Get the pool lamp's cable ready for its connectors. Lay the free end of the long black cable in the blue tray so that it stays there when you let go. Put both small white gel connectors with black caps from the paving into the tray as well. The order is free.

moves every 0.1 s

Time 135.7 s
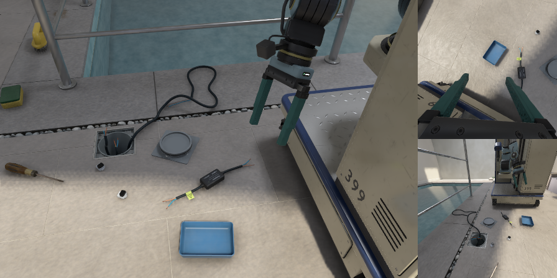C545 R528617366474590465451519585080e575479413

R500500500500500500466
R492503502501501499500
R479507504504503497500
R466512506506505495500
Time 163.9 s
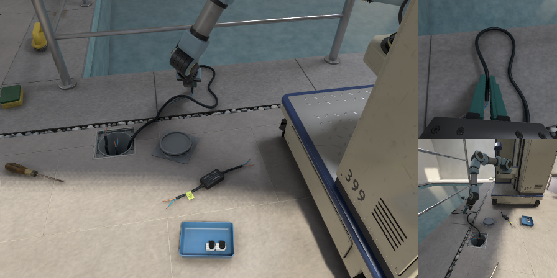C545 R483682500505579561600500493008e532559470

R500479500
R500492500
hold
hold
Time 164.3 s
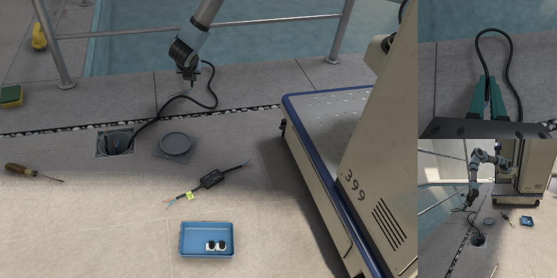C545 R483677500505579561600500493008e534555471

R500500500
hold
hold
R500500500
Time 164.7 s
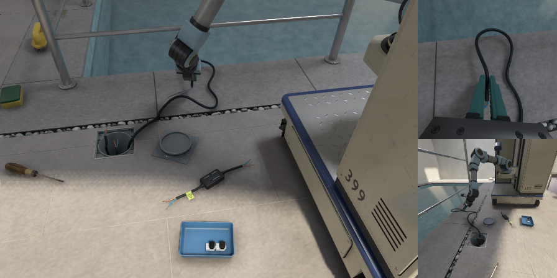C545 R483677500505579561600500493008e533555471

hold
hold
hold
R501484496499505501500
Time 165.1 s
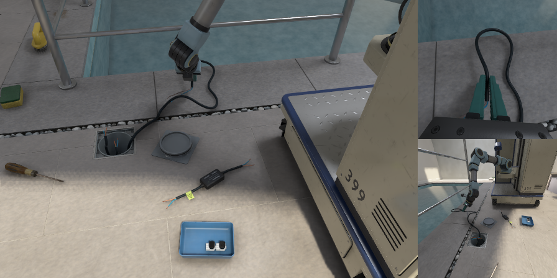C545 R483677500505579561600500493008e533555471

R501468490497510502500
R500456486495514503500e509472502
R501451484494517502500e512471503
R501448482494517502500e512469500
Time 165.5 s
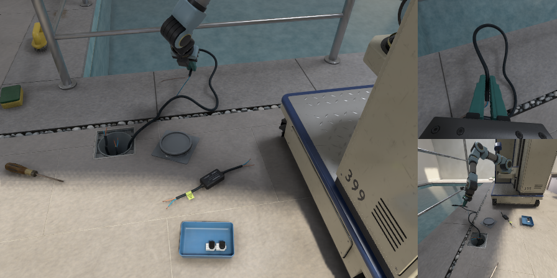C545 R483660495513583554596502473008e537543471

R500448480494517501500e511472498
R500450476493518501500
R499454472493519502500
R499465473495522502500
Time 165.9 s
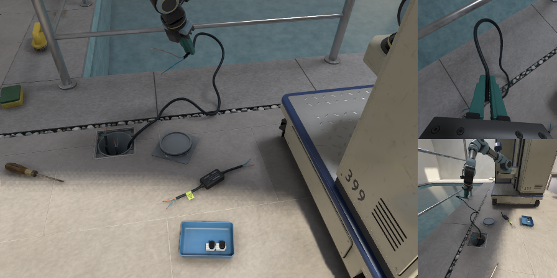C545 R483638485523588541586502448008e542530470

R500476476497524502500
R499483476498525502500
R499486476499526502500e495503495
R499488474499527502500
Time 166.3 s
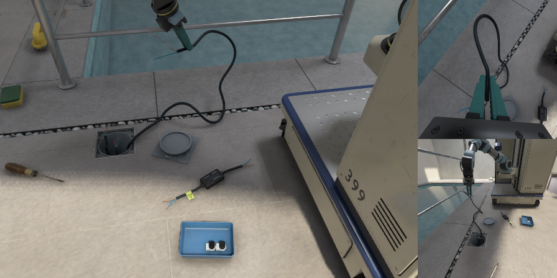C545 R483630474533591527560502420008e540529466

R498488471498526502500
R497487469498526502500
R497488469498526502500
R497488468499526503500
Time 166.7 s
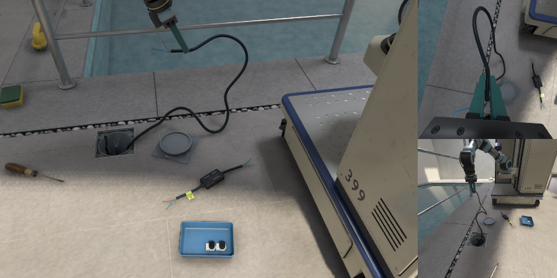C545 R481625460537592510524501403008e539528463

R497487468500526503500
R496487469500526503500e502492496
R496488470500526503500e503493498
R496489472500526503500e503491496
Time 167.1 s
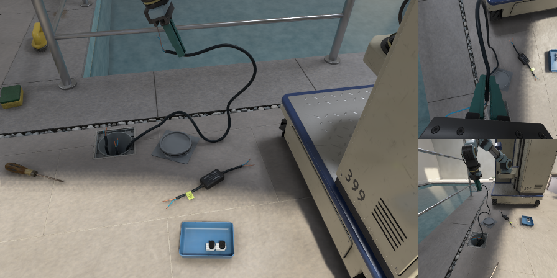C545 R480620447534594496484502401008e540524461

R496491474500526503500
R495493473500526503500
R494494470499526502500
R493496462498526501500
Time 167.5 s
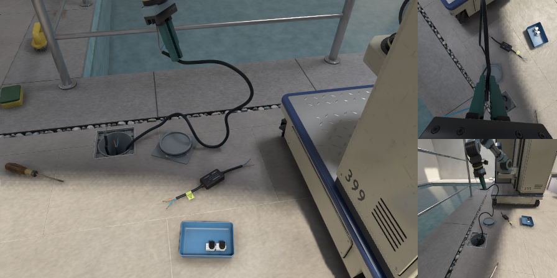C545 R477617434527595484447501415008e541519457

R491498452498525500500
R489501447497524499500e492499485
R489504445497524499500e491502486
R488506445497525499500
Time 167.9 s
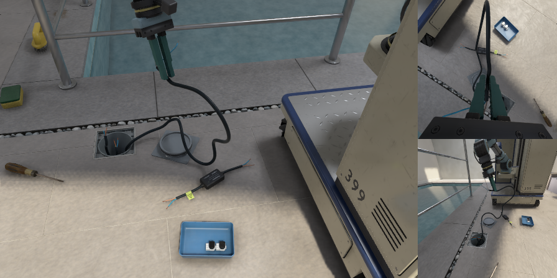C545 R473617412520594472419499441008e538517451

R488508447496526499500
R488508448496526499500
R487508448496526499500
R487508447497526500500
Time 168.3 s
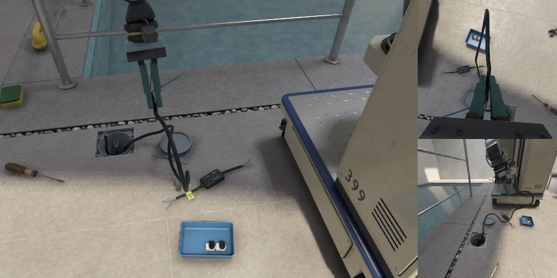C545 R467621388509592461403499476008e535517441

R487508448497526500500
R486508449496526501500
R486508449496526502500
R486507449496526502500e495499466
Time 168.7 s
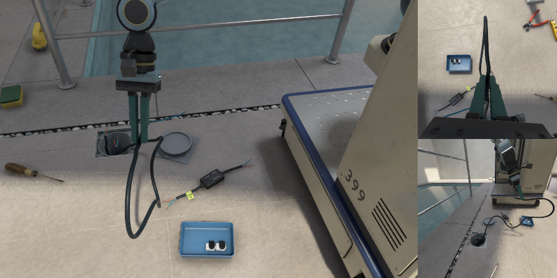C545 R461625365492590456401499516008e532516427

R487508450497526502500e496499461
R487510450497526503500e498500452
R487511451497526503500e501501445
R488515458497526502500e502505443
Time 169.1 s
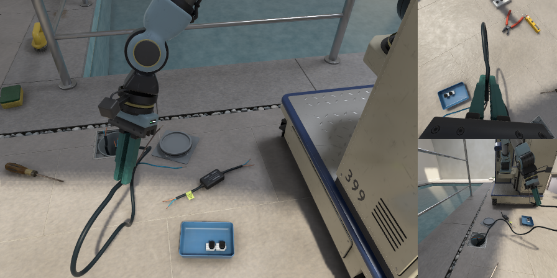C545 R455630343473587459415498553008e531517407

R489521464496525503500e503510443
R491530470494522506500
R493539476493519509500
R497547487493516511500e485536485
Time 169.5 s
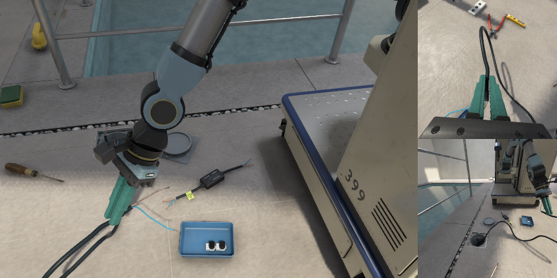C545 R451643329454581464438499578008e530524387

R502551497493515511500e478544502
R513549507494513511500e477544513
R524541513494511510500e482538515
R536530517496507506500
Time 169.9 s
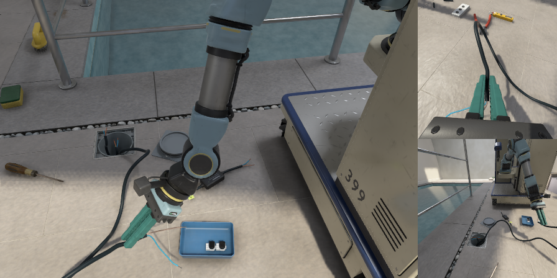C545 R457664331436570468455499589008e522542389

R544519520
R547509522
R548504522e498498511
R546502521e499497507
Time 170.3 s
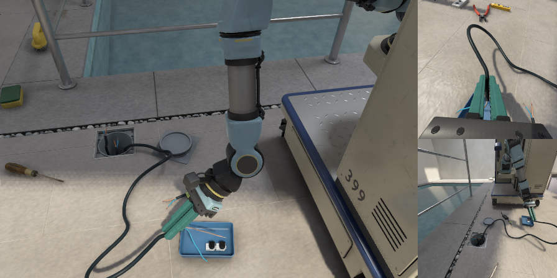C545 R477670340434568468456499590008e520544395

R541501519e499500506
R533501515e499501504
R524500510
R513500506
